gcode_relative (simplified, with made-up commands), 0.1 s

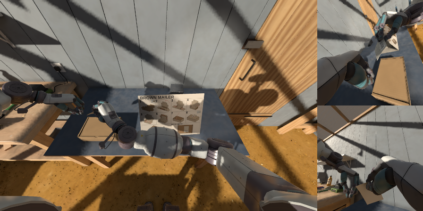R 503 342 1062, 42 80 -42, 63 8 78, 0, tips 22 49 153, 30 66 155, 6 65 154. L 551 498 994, 1 -16 -99, -56 82 -14, 0, tips 21 -52 152, 30 -66 155, 6 -64 154. Base. Head 0 49. Camera 141 0 1518, 66 0 -75, 0 -100 0

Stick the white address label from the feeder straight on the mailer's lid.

T1 G91 G1 X-2.8 Y4.2 Z-20.6 A1.1 B0.7 C0.3 S0.0
T2 G91 G1 X0.0 Y0.0 Z0.0 A0.0 B0.0 C0.0 S0.1
